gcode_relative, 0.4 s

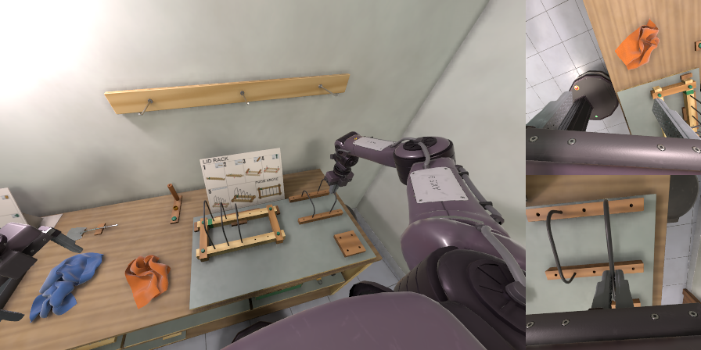R 504 -562 173, 0 0 -100, -17 -99 0, 5. L 398 325 429, 0 0 -100, 84 -54 0, 110. Base. Camera 132 -33 825, 65 -28 -70, -39 -92 0

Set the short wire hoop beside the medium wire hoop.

T1 G91 G1 X1.3 Y39.6 Z68.1 A0.0 B0.0 C0.0 S0.0
T2 G91 G1 X0.0 Y-0.3 Z0.1
